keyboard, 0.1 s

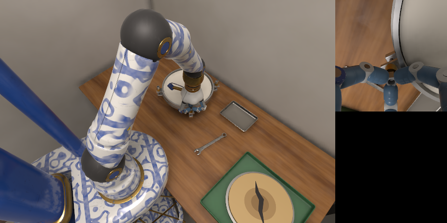R 48 749 503, -2 100 0, 80 1 60, 9, tips 0 -12 131, 10 7 132, -12 6 131. Base. Camera 1642, -6 83 55, 100 7 0

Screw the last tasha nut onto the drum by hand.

> f1 e13 x9
